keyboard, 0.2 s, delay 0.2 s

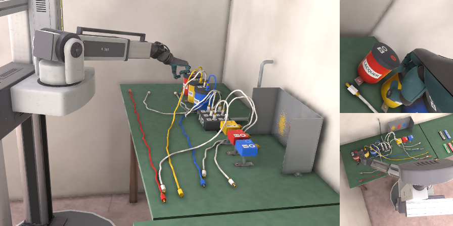R 104 600 1982, 30 95 9, 86 -31 41, 8, tips 17 28 104, 18 67 105, 6 36 86, -8 31 78, -18 32 70. Base. Camera 1518, 2 38 93, 100 -5 0

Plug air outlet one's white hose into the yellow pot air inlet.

> a12 f29 w7 i6 e9 j10 x1
